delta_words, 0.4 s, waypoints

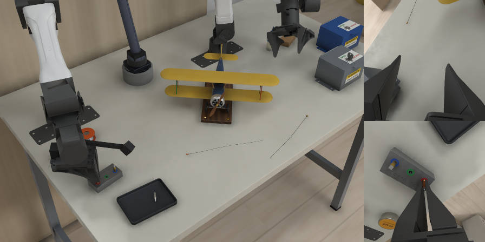R -209 827 725, 0 100 -1, 6 -1 -100, 5. L 328 757 1185, 1 68 -74, -83 42 37, 75. Camera 1665, 0 66 75, 100 0 0

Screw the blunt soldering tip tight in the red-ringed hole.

R left 1 cw 7 open 12
